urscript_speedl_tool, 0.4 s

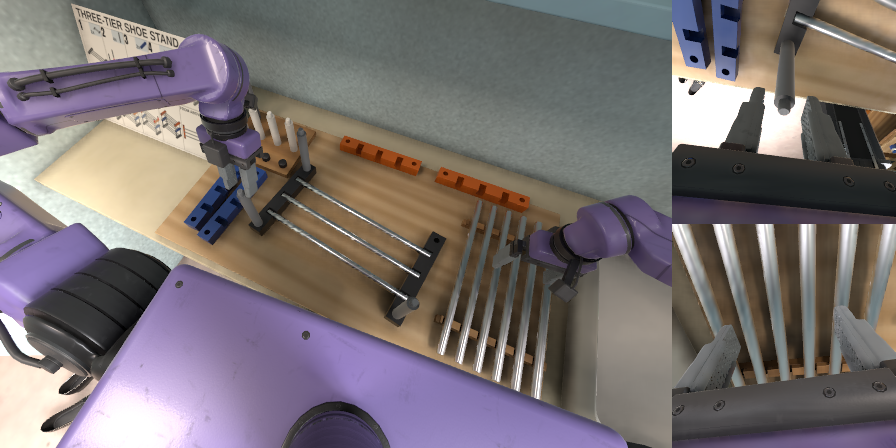R 401 551 164, 0 100 0, -94 0 34, 94. L -191 441 303, -10 97 -23, 91 -1 -41, 38. Base. Head 20 64. Camera 635, 0 90 44, 100 0 0

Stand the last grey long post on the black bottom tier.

speedl(in_tool([0.000, 0.000, 0.000, 0.00, 0.00, 0.00]), a=5) # right
rq_move(0) # right
speedl(in_tool([0.137, -0.092, -0.045, -0.06, 0.22, -0.33]), a=5) # left
rq_move(152) # left
set_base([0.000, 0.000, 0.000])
set_head([0.00, 0.00])
